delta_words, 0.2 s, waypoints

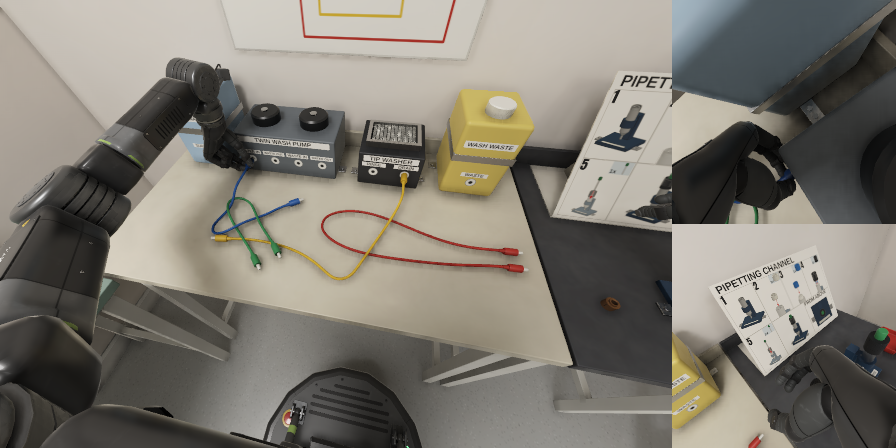R 439 271 222, -31 76 56, 93 13 34, 29, tips 15 25 124, 24 69 125, 6 69 125, -10 41 66, -22 39 60. L -254 433 533, 57 82 -8, 80 -57 -17, 8, tips 12 -34 125, 24 -59 126, 7 -55 126, -10 -43 56, -22 -41 51. Base. Head 12 46. Camera 483, -2 80 60, 100 3 0

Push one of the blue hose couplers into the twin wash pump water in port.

R right 0 close 1t500500500i500501500m500500500r500500500l501500499 L right 2 up 1 away 4 tipaway 0 close 8t505472489i498514495m498515493r500500500l501501500 B500500500
